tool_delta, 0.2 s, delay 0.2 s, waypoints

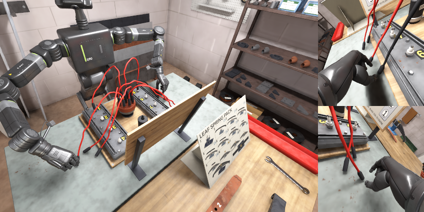R -382 707 341, 2 100 9, 97 0 -23, 17, tips 15 24 125, 15 70 126, 6 43 74, -10 40 66, -22 39 60. L 38 709 908, -17 97 -16, -70 0 72, 17, tips 15 -25 124, 15 -69 125, 7 -43 74, -10 -40 66, -21 -39 60. Base. Camera 764, 3 68 73, 100 -5 0

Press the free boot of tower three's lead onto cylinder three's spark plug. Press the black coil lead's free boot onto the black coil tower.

R510499509500500500499t500500500i500500500m500500500r500500500l500500499 L509501509500499501499t500500500i500500500m499500499r500500499l500500500 B499500500
